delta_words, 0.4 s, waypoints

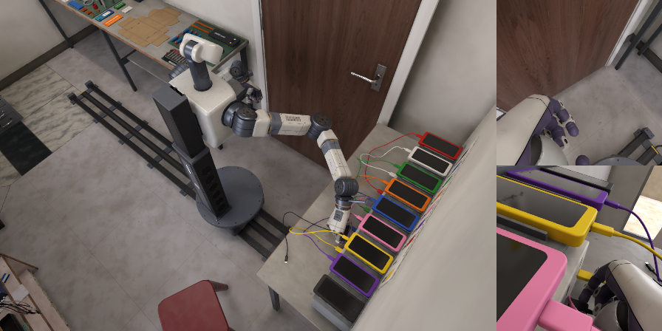R 269 1282 449, 27 91 -31, -64 -7 -77, 2, tips 15 38 105, 17 65 109, 6 45 63, -10 43 56, -22 41 51. L -101 1321 1272, -6 74 -67, -77 -46 -45, 14, tips 17 -26 106, 17 -67 108, 7 -43 74, -10 -40 66, -21 -39 60. Base. Camera 2104, -9 84 54, 99 10 0

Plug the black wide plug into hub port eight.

R right 13 down 2 near 3 ccw 1 close 2t507525479i508466476m500499500r499501500l500500501 L right 2 near 1 tipaway 0 open 1t500501501i500500500m500500500r500500500l501500499 B500500500
